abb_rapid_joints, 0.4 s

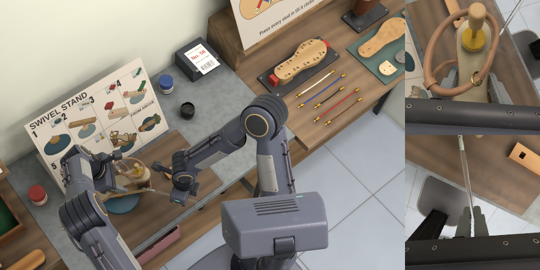R joints -10 37 9 121 -43 37 23, 368 -106 932, -1 0 -100, 53 -85 0, 5. L joints -12 61 -5 73 16 59 65, 529 11 926, -22 -45 -87, -90 44 0, 51. Torso joints 589. Base. Camera -161 325 2590, 35 -32 -88, -62 -78 4
T_ROB_R: MoveAbsJ [-9.9,37.2,8.8,120.8,-43.0,37.1,23.3], vmax, fine, tool0;
T_ROB_R: g_MoveTo 5.0;
T_ROB_L: MoveAbsJ [-11.6,60.9,-5.2,72.5,15.8,59.4,64.9], vmax, fine, tool0;
T_ROB_L: g_MoveTo 51.2;
Set_torso [588.9];
Set_base [0.0,0.0,0.0];

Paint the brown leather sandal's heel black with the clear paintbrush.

T_ROB_R: MoveAbsJ [-9.1,35.8,7.8,122.4,-43.5,36.3,23.8], vmax, fine, tool0;
T_ROB_R: g_MoveTo 0.0;
T_ROB_L: MoveAbsJ [-11.5,61.0,-5.2,72.4,15.6,59.7,64.6], vmax, fine, tool0;
T_ROB_L: g_MoveTo 33.1;
Set_base [0.2,-0.1,0.0];
